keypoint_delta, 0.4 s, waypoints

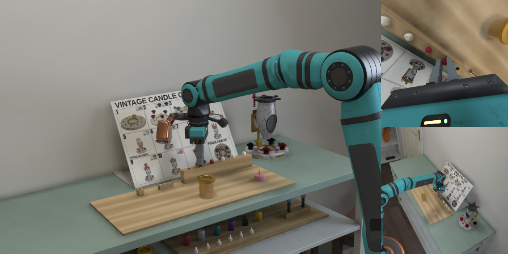R 9 551 1578, 0 100 0, -15 0 -99, 13. Camera 1424, -1 27 96, 100 4 0

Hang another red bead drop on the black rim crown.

R512440509498499487502499512
